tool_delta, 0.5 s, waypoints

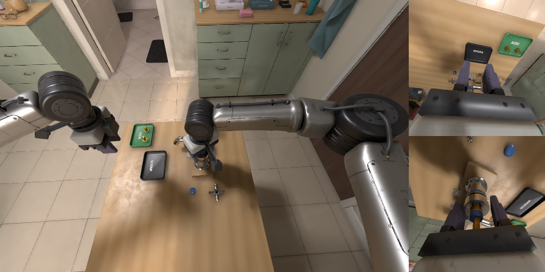R -10 481 257, 0 100 0, -82 0 -58, 51. L -264 385 232, 0 100 0, -7 0 100, 28. Base. Camera 591, 0 83 56, 100 0 0

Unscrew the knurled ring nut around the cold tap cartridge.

R500500500500500632500 L500500500 B500500500
